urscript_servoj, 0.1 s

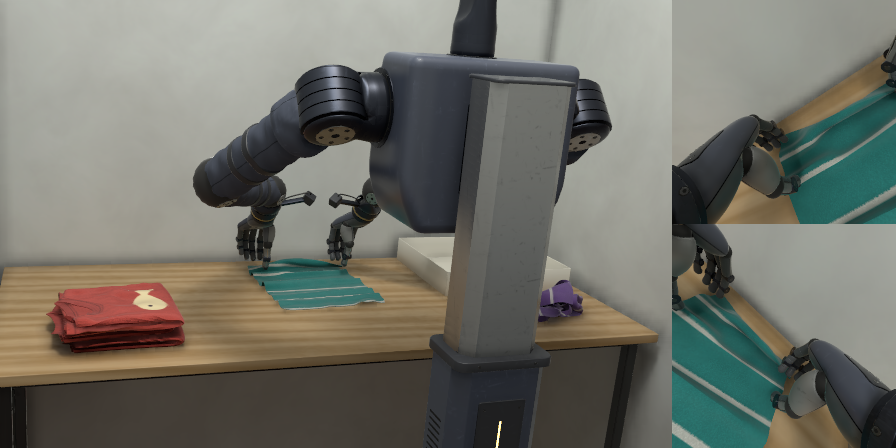R joints 52 11 -66 60 28 -51 42, 666 -26 41, 1 4 -100, 98 20 2, 31, tips 15 25 124, 21 70 125, 4 71 125, -13 71 121, -27 73 109. L joints 54 25 -70 64 31 -50 53, 682 168 38, 1 -3 -100, -100 -5 -1, 53, tips 15 -13 125, 21 -82 126, 4 -81 125, -13 -83 122, -27 -79 110. Torso joints 760. Base. Camera -1134 630 610, 91 -32 -24, -32 -95 7
servoj([0.9046, 0.1931, -1.1565, 1.0510, 0.4908, -0.8893, 0.7349]) # right
rq_move(173) # right
set_thumb([0.015, 0.025, 0.124]) # right
set_index([0.021, 0.070, 0.125]) # right
set_middle([0.004, 0.071, 0.125]) # right
set_ring([-0.013, 0.071, 0.121]) # right
set_little([-0.027, 0.073, 0.109]) # right
servoj([0.9375, 0.4435, -1.2274, 1.1231, 0.5443, -0.8739, 0.9203]) # left
rq_move(113) # left
set_thumb([0.015, -0.013, 0.125]) # left
set_index([0.021, -0.082, 0.126]) # left
set_middle([0.004, -0.081, 0.125]) # left
set_ring([-0.013, -0.083, 0.122]) # left
set_little([-0.027, -0.079, 0.110]) # left
set_torso([0.760])
set_base([0.000, 0.000, 0.0000])

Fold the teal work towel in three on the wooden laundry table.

servoj([0.9039, 0.1883, -1.1550, 1.0477, 0.4824, -0.8934, 0.7457]) # right
rq_move(174) # right
set_thumb([0.015, 0.023, 0.124]) # right
set_index([0.021, 0.070, 0.126]) # right
set_middle([0.004, 0.070, 0.125]) # right
servoj([0.9321, 0.4574, -1.2247, 1.1580, 0.5375, -0.8913, 0.9323]) # left
rq_move(163) # left
set_thumb([0.015, -0.023, 0.125]) # left
set_index([0.021, -0.071, 0.126]) # left
set_middle([0.004, -0.070, 0.125]) # left
set_ring([-0.013, -0.071, 0.122]) # left
set_little([-0.027, -0.077, 0.109]) # left
